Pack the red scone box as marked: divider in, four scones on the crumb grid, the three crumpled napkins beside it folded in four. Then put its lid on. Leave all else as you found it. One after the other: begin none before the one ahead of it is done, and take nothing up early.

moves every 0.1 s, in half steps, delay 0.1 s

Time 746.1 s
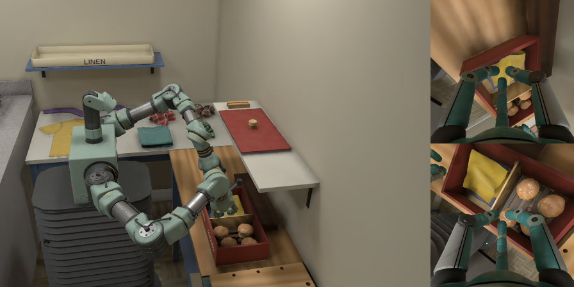C529 R517747571518586548520544413013t500485646i513507646m487507646e457717496 L510752626535594500587468538014t500515647i513493647m487492646e460681687

L475476521490506498500
L476478523490506498500
L476478523490504498500
L476480523492504498500
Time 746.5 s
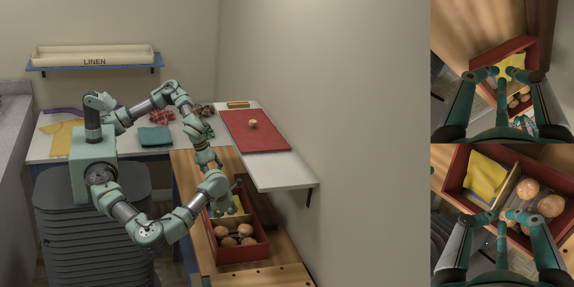C529 R517747571518586548520544413013t500485646i513507646m487507646e457717496 L506748630537593492587469537014t500515647i513493647m487492646e456679698

L474482523492504498500
L474482523492506498500
L476482523
L478484524494504499500
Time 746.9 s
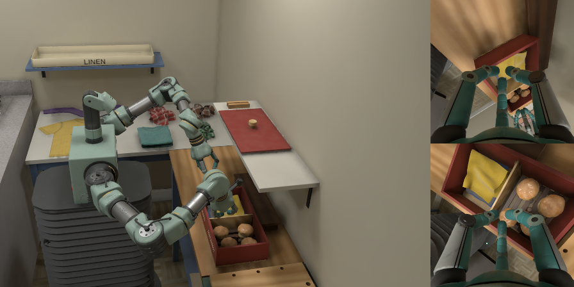C529 R517747571518586548520545413013t500485646i513507646m487507646e457717496 L503745633537592487588469536014t500515647i513493647m487492646e454679704

L479486520496504499500
L482490516
L487490513498502498500
hold
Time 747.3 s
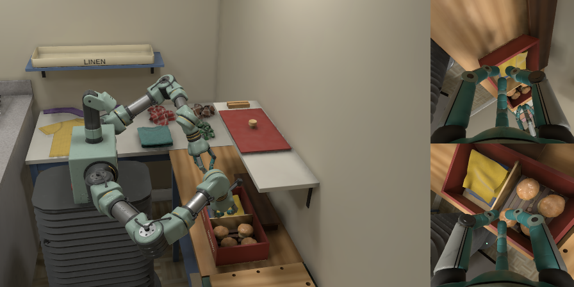C529 R517747571518586548520544413013t500485646i513507646m487507646e457717496 L500743636538591484589470535014t500515647i513493647m487492646e452678709

hold
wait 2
R496496507498500500500t500504500i496498500m503498500
R496496516
R494498527496500501500t500504500i496498500m504498500
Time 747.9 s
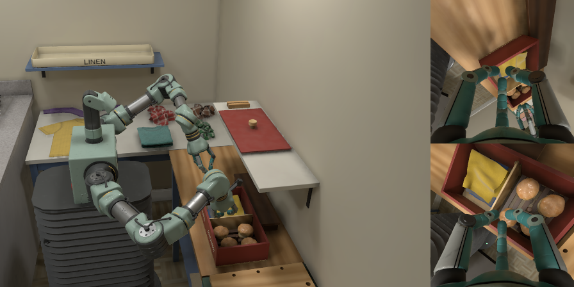C529 R517747571518586548520544413012t500486646i512507646m487507646e457717496 L499743637538591484588469535014t500515647i513493647m487492646e451678711

R494500534493498503500t500504500i496498500m504498500
R493500541491498504500t500504500i496498500m504498500
R494502546489498504500t500504500i496497500m504498500
R493502550489500502500t500505500i496497500m504498500
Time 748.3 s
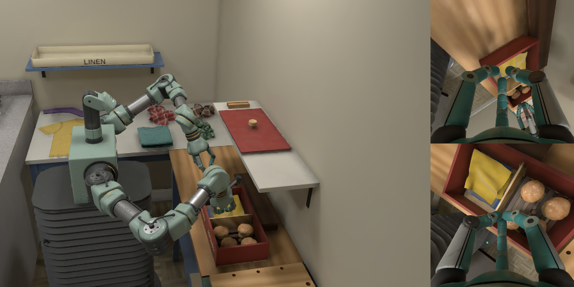C529 R517747576517588544520541411001t500492647i507505647m492504647e463716501 L499743637538591484588469535014t500515647i513493647m487492646e451678711

R493504550489500502500t500502499i497498498m503499498
R493506550491498502500t500505498i494496497m506497497
R493508550491498502500
R493510548489498502500t500505498i494496497
